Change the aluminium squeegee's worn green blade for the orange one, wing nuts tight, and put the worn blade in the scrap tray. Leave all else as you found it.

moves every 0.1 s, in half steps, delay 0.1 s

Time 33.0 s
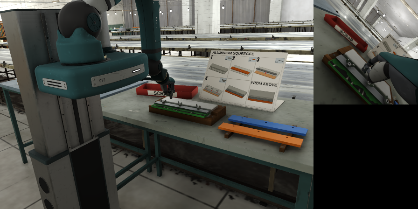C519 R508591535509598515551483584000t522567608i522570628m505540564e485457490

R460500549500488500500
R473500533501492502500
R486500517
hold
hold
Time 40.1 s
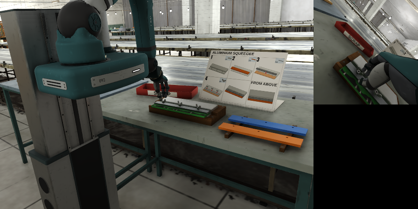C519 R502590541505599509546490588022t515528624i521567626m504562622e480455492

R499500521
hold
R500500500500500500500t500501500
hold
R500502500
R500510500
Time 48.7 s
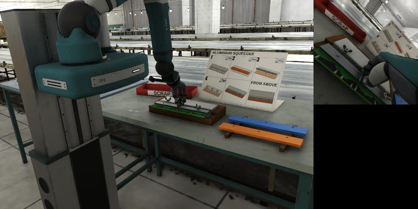C519 R522597529504600505562494579006t514536624i521558626m504557625e493460487

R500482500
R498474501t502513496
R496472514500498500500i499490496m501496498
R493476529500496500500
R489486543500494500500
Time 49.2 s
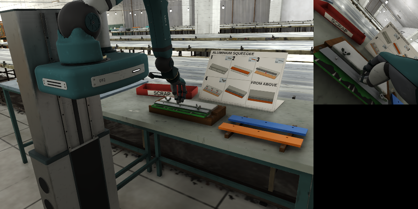C519 R522592531504600505561494579001t515539623i521555625m504555624e491456485

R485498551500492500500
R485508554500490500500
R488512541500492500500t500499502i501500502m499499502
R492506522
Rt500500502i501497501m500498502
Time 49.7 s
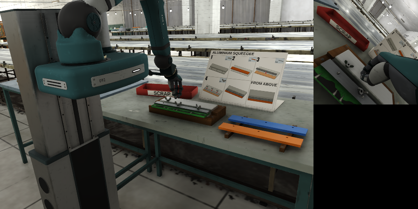C519 R519592542504600505555494583000t515542624i521554626m504553625e488458489

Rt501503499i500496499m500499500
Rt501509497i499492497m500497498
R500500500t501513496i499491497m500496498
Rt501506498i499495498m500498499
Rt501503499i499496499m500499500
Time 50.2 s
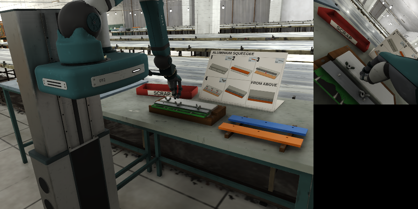C519 R519592543503600505555494583000t514544624i522552626m504551625e488458490

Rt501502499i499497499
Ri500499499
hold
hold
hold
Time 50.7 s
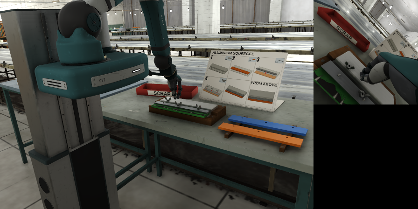C519 R519592543503600505555494583000t514541625i522549625m504550625e488458490

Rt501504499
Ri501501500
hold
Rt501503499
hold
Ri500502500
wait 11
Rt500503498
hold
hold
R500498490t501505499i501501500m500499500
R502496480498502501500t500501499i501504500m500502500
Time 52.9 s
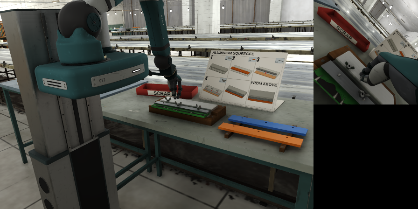C519 R519592542504600505555494583000t514540624i522549625m504550625e488458489

R502496475498504501500t500493500i502512502m500509501
R503496472498504501500t500486500i501518501m500512501
R503494469500504500500t501487500i500516501m500513500
R503494469500504500500i499513499m500509500
R503494469498504501500t501497500i499505499
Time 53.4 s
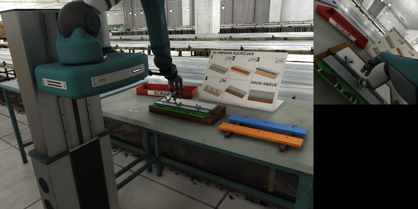C519 R519591535503600504558495581023t514527624i522566627m504564625e489455487

R503496472498504501500i499501499
R502498483
R502498493t500501501i500499500
Ri500499500
hold
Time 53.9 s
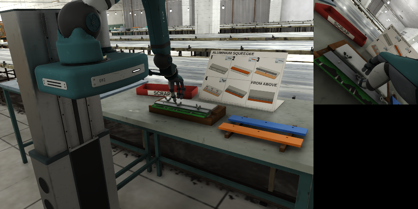C519 R519590531503600503560496580025t515527625i521567626m504566625e490454485

R500502500
R504510505
R508518509
R506524508
R503528503
R501522502500500500500
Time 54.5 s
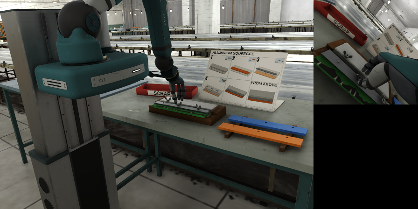C519 R521595532503600503560496580024t515527625i521566626m504566625e492459487

R500516500
R500508500
hold
hold
R499500498t500506500i500494500m500495500
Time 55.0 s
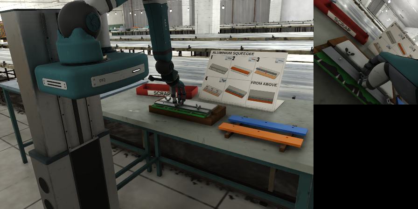C519 R521598532503600503560496580024t515527625i521566626m504566625e492461488

hold
Rt500506500i500493500m500495500
Rt500501500i500493500m500495500
Rt500501499i500493499m500495500
Ri500493499m500494500
